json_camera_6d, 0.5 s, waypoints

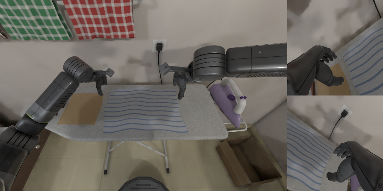R 141 -24 522, 0 66 75, 0 -75 66, 62, tips 15 9 124, 21 86 125, 4 85 125, -12 86 122, -28 88 109. L -210 -39 655, -1 66 75, -1 75 -66, 62, tips 15 -8 125, 21 -86 126, 4 -86 125, -12 -86 122, -27 -88 109. Base. Head 0 49. Camera 1479, 0 -66 -75
{"right": {"position": [0.141, -0.024, 0.522], "rotation": [-1.000, 0.002, 0.000, -0.002, -0.751, 0.660], "gripper": 0.062, "thumb": [0.015, 0.009, 0.124], "index": [0.021, 0.086, 0.125], "middle": [0.004, 0.085, 0.125], "ring": [-0.012, 0.086, 0.122], "little": [-0.028, 0.088, 0.109]}, "left": {"position": [-0.210, -0.039, 0.655], "rotation": [1.000, 0.008, 0.000, -0.006, 0.750, -0.662], "gripper": 0.062, "thumb": [0.015, -0.008, 0.125], "index": [0.021, -0.086, 0.126], "middle": [0.004, -0.086, 0.125], "ring": [-0.012, -0.086, 0.122], "little": [-0.027, -0.088, 0.109]}, "base": [0.000, 0.000, 0.000], "head": [0.000, 0.851]}

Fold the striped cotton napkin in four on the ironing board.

{"right": {"position": [0.174, -0.035, 0.721], "rotation": [-1.000, 0.001, 0.001, 0.000, -0.754, 0.657], "gripper": 0.062, "thumb": [0.015, 0.008, 0.124], "index": [0.021, 0.085, 0.125], "middle": [0.004, 0.085, 0.125], "ring": [-0.012, 0.086, 0.122], "little": [-0.027, 0.088, 0.110]}, "left": {"position": [-0.187, -0.050, 0.745], "rotation": [1.000, 0.008, -0.001, -0.006, 0.752, -0.660], "gripper": 0.063, "thumb": [0.015, -0.008, 0.125], "index": [0.021, -0.086, 0.126], "middle": [0.004, -0.085, 0.125], "ring": [-0.012, -0.086, 0.122], "little": [-0.027, -0.088, 0.109]}, "base": [0.000, 0.000, 0.000], "head": [0.003, 0.851]}
